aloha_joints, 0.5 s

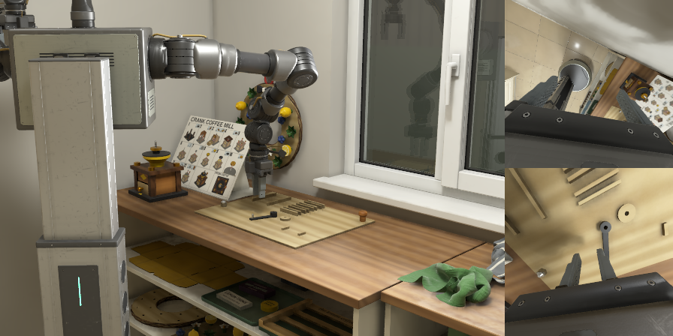R joints 81 70 -123 109 -51 -15 5, 352 -485 86, 0 0 -100, -88 -48 0, 30. L joints 155 38 -127 117 -78 47 -151, 409 307 563, -1 0 -100, 79 -61 -1, 110. Torso joints 873. Base. Camera -1752 -443 666, 97 -1 -23, -1 -100 -1
[2.711, 0.656, -2.215, 2.037, -1.357, 0.826, -2.630, 1.00, 1.412, 1.229, -2.141, 1.894, -0.889, -0.267, 0.084, 0.27, 0.873, 0.000, 0.000, 0.000]

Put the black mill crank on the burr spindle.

[2.711, 0.656, -2.216, 2.036, -1.357, 0.825, -2.631, 1.00, 1.325, 1.297, -2.157, 1.901, -0.789, -0.308, 0.066, 0.27, 0.874, 0.000, 0.000, 0.000]
